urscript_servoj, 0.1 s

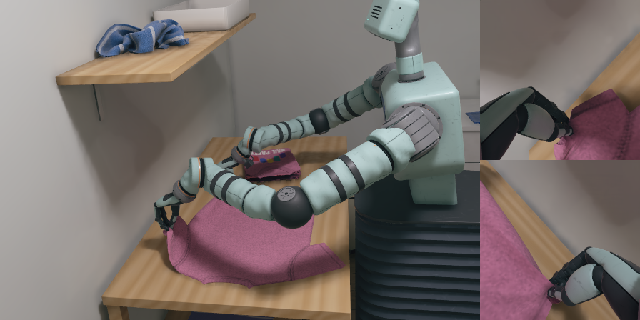R joints 56 35 -48 88 45 -82 81, 620 -124 41, 11 0 -99, 99 1 11, 0, tips 11 31 104, 18 41 105, 4 41 105. L joints 63 43 -45 75 57 -71 63, 685 218 88, 11 0 -99, -99 0 -11, 0, tips 13 -32 105, 18 -43 106, 4 -38 105. Torso joints 217. Base. Camera 202 1298 739, 22 -90 -38, -97 -21 -8
servoj([0.9837, 0.6112, -0.8457, 1.5395, 0.7926, -1.4359, 1.4125]) # right
rq_move(255) # right
set_thumb([0.011, 0.031, 0.104]) # right
set_index([0.018, 0.041, 0.105]) # right
set_middle([0.004, 0.041, 0.105]) # right
servoj([1.0947, 0.7524, -0.7840, 1.3150, 0.9877, -1.2385, 1.0917]) # left
rq_move(255) # left
set_thumb([0.013, -0.032, 0.105]) # left
set_index([0.018, -0.043, 0.106]) # left
set_middle([0.004, -0.038, 0.105]) # left
set_torso([0.217])
set_base([0.000, 0.000, 0.0000])

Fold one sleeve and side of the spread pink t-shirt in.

servoj([0.9654, 0.6251, -0.8397, 1.5897, 0.7699, -1.4494, 1.4383]) # right
set_thumb([0.017, 0.065, 0.086]) # right
set_index([0.015, 0.019, 0.092]) # right
set_middle([0.004, 0.031, 0.098]) # right
servoj([1.0500, 0.8128, -0.7628, 1.4718, 0.9799, -1.3014, 1.1793]) # left
set_thumb([0.017, -0.069, 0.084]) # left
set_index([0.015, -0.018, 0.092]) # left
set_middle([0.005, -0.027, 0.098]) # left
set_base([0.000, 0.000, -0.0003])
